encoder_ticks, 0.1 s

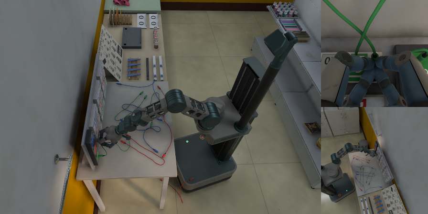R joints -44 53 45 87 5 4 -40, 795 -17 896, 66 -20 -72, 69 53 49, 3, tips 0 -13 154, 16 0 156, 0 8 153, -8 0 152. Torso joints 578. Base. Camera 749 765 2189, -23 -57 -79, -94 33 4
1550,2655,2562,3034,2102,2099,1592,3,0,-13,154,16,0,156,0,8,153,-8,0,152,578,0,0,2048

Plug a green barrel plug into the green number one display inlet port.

1541,2665,2551,3055,2101,2092,1592,0,0,10,138,-23,0,125,0,-23,127,22,0,127,578,0,0,2048
